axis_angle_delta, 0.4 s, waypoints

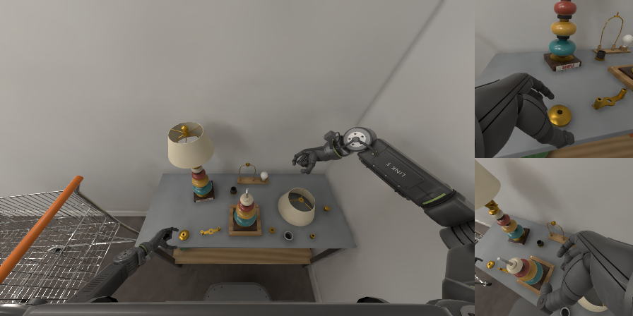R 481 -212 410, -43 61 -67, 89 14 -44, 30, tips 13 10 91, 13 69 91, 5 36 62, -8 34 55, -18 33 50. L 343 285 66, 10 -65 -75, -99 -14 -1, 41, tips 13 -3 105, 12 -76 105, 6 -36 62, -8 -34 55, -18 -33 50. Base. Head 0 48. Camera 131 0 857, 67 0 -74, 0 -100 0

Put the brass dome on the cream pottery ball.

right position: 0.1 0.1 -0.1; gripper: 3.1; thumb: 0.0 0.0 0.0; index: 0.0 0.1 0.0; middle: 0.0 0.0 0.0; little: 0.0 0.0 0.0
left position: 3.1 -1.3 -4.4; rotation: 0.71 0.08 0.70 0.7; gripper: 4.1; thumb: 0.0 -0.1 0.0; index: 0.0 0.0 0.0; middle: 0.0 -0.1 -0.1; ring: 0.0 0.0 0.0; little: 0.0 0.0 0.0
base: 0.0 0.0 0.0
